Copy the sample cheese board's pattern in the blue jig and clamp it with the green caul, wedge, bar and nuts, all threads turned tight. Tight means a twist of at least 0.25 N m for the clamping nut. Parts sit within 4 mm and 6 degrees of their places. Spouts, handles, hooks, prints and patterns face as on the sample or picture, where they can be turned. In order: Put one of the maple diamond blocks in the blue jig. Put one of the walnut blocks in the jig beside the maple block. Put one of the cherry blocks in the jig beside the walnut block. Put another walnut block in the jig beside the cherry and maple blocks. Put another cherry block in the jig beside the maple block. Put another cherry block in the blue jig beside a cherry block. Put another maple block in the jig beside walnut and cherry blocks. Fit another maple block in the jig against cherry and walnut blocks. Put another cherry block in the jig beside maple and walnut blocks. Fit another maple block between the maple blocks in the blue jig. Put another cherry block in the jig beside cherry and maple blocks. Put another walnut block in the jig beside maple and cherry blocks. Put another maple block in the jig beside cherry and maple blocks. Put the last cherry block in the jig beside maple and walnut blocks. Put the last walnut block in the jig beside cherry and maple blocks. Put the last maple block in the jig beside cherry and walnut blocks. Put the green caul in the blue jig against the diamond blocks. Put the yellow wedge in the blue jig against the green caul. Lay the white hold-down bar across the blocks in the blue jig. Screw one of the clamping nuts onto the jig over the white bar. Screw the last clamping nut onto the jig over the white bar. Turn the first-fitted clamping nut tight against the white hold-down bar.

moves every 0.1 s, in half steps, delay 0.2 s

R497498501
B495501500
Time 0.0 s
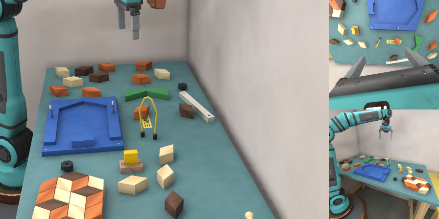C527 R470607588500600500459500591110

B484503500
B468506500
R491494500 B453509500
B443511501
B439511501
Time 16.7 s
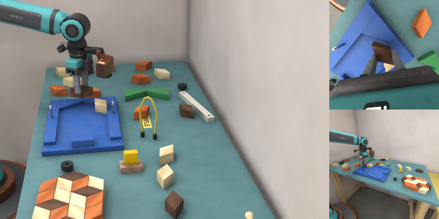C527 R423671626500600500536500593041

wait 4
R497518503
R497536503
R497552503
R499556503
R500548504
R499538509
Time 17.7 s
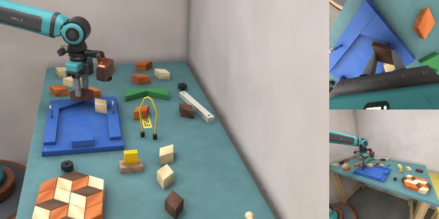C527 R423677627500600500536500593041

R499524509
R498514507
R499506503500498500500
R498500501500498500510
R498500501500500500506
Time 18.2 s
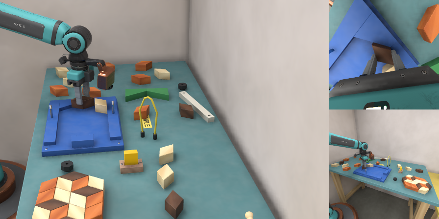C527 R423683628500600500536500593041

hold
hold
hold
hold
R499464503
R500434511500498500500
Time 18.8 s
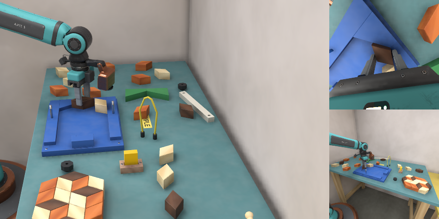C527 R423683628500600500536500593047

R502414551500492500500
R508422598500484500500
R512446645500478500500
R517470672500476500513
R517490686500474500500
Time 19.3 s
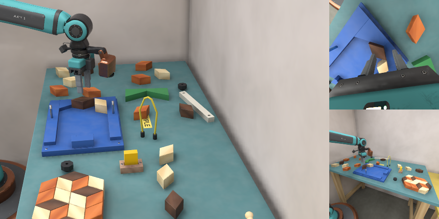C527 R424672636500600500532500595047

R517502691502472499500
R517508692502472500500
R516510693502472500500
R517514692502472500500
R517516691502472500500
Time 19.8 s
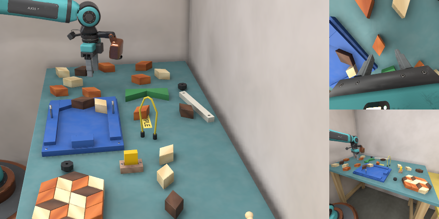C527 R428671673500600499513501599060

R519522691502472500500
R517526689502472500500
R516530684502474500500
R516530674502476500500
R513526647502480500500
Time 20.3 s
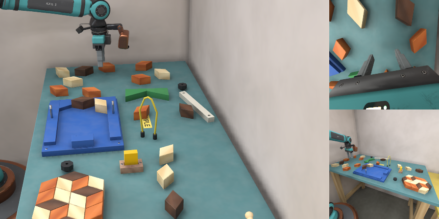C527 R432674706500600499497501600060

R511520615502484500500
R508514577502488500500
R504508547
hold
hold
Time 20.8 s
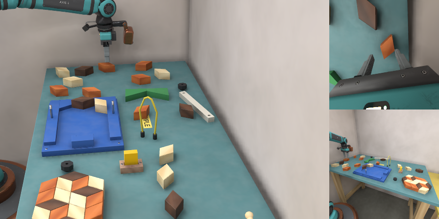C527 R434679730500600499485501599060

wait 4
R500498498
R501498496
hold
hold
hold
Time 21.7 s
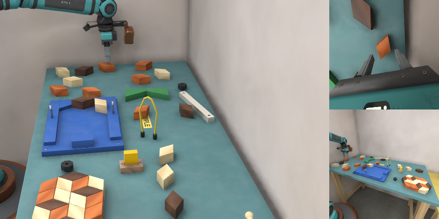C527 R435679732500600500484501599060

hold
R498518498
R498536500502500500500
R498550500
R500548500
R498534498
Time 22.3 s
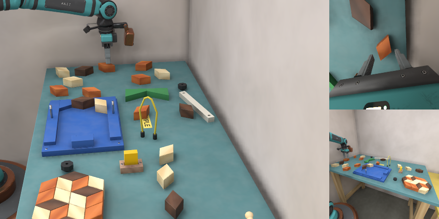C527 R435682732500600500484500599060

hold
hold
R498500498500500500470
hold
hold
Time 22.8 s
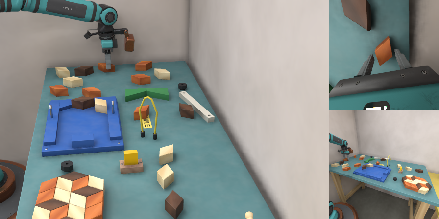C527 R435688732500600500484500599060

hold
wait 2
R497474483500506500500
R496454461500514500500
R493442416500532500500
R489444373500548500500
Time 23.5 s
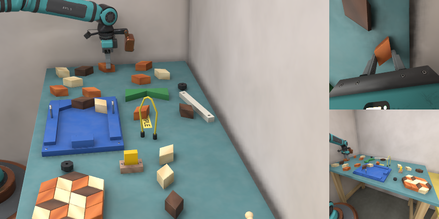C527 R435687731500600500485500599041

R488454342500560500500
R486458325500566500500
R486462320498568500500
R486466318498568500500
R486468319498568500500
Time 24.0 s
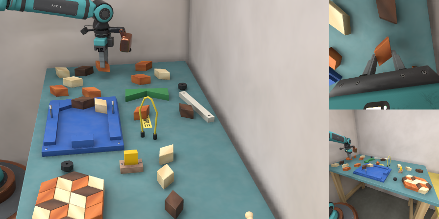C527 R433678707500600501517499598041

R485472318498570501500
R486474317497570499500
R485476315497570499500
R486478315497570499500
R486480316497570500500
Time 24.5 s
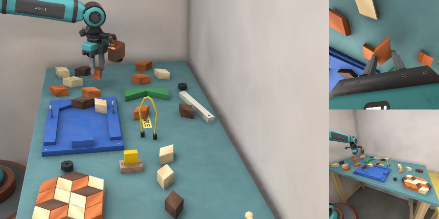C527 R431673673500600501559499581041

R486486316497570500500
R486492317497570500500
R486498323497568500500
R487504332497562501500
R487506362497552501500
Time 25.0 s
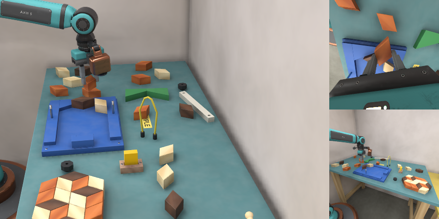C527 R428670639501600501589499547041

R491506392497540501500
R493504429498528501500
R496502456
R498500477498508500500
hold
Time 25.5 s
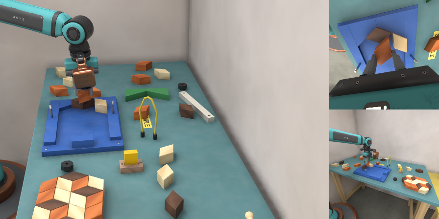C527 R427671616500600500598500518041

hold
R498498500
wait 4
R495498503
hold
hold
hold
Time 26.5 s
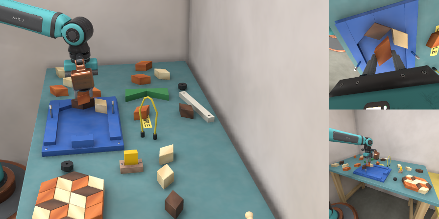C527 R427671614500600500599500516041

hold
R498526502
R498552502502500500500
R498568502
R498562500
R498544500
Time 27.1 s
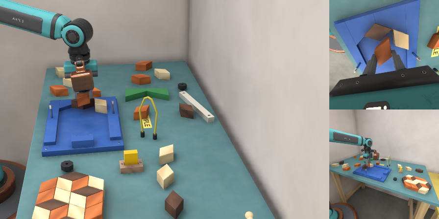C527 R426674614500600500599500516041

R498526500
hold
R498502502500500500510
R498498502500500500506
hold
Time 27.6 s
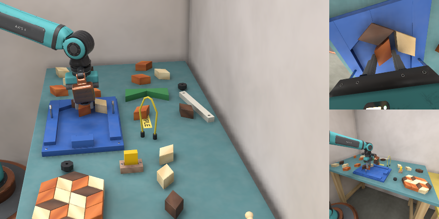C527 R426683614500600500599500516041

hold
R499498496
R502494474
R505492454
R503492456
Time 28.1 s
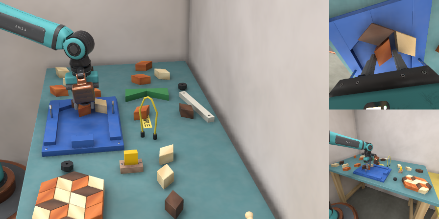C527 R427683614500600500599500516047

R496494473
hold
hold
hold
R496498501500500500483
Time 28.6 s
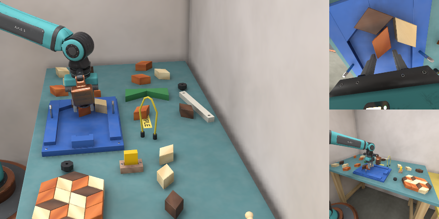C527 R427682608500600501599500516047

hold
hold
R498498500
R501498504
R508498513
R513498522
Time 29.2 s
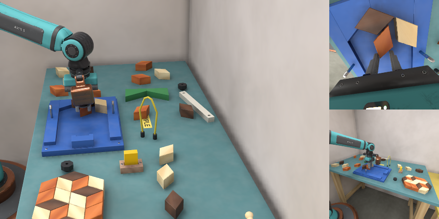C527 R427682608500600501599500516030

R514498526
R513498522
hold
hold
hold
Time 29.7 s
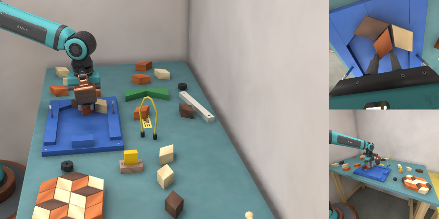C527 R429683611500600500599500516030

hold
R497468495
R503438492
R535408493
R577398502498502498530
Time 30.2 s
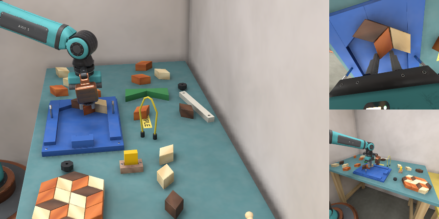C527 R429681612499600501599500516030

R618410508
R645426515500504500500
R661444518
R671458521
R673470521500502500500
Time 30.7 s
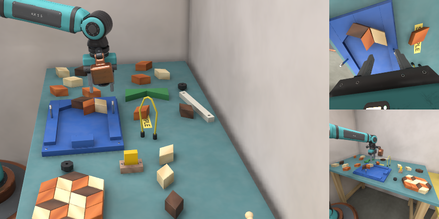C527 R446665612500600500599500515060

R675482520
R673504520500504498500
R671528521
R663552520500504498500
R657568520
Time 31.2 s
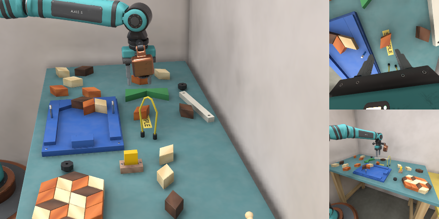C527 R479661616500600500599501513060

R647576516
R633576516500502498500
R609564513
R581548511
R551528508
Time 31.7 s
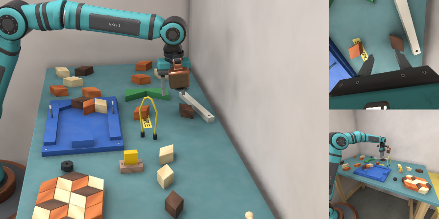C527 R508674619500600500599500511060

R530514505
R514506502
R506502501500502500500
hold
hold
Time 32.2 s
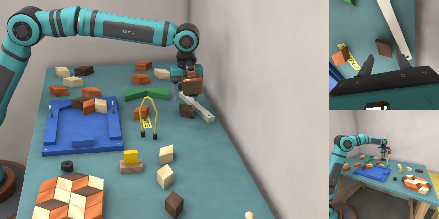C527 R517679620500600500599500511060

hold
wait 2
R498516502
R498536502
R498550502
R498550502
